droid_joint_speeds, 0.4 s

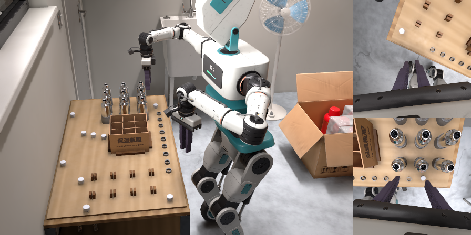R joints 89 88 -81 121 95 -97 53, 337 -402 197, -1 0 -100, -34 -94 0, 78. L joints 91 61 -80 125 96 -98 86, 362 241 206, 0 0 -100, 36 -93 0, 20. Torso joints 350. Base. Camera 844 1471 1145, -29 -81 -51, -94 34 0

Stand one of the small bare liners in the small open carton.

[0.00, 0.00, 0.00, 0.00, 0.00, 0.00, 0.00, 0.39, 0.00, -0.01, 0.00, -0.01, 0.00, 0.00, 0.00, 0.85, 0.000, 0.000, 0.000, 0.310]
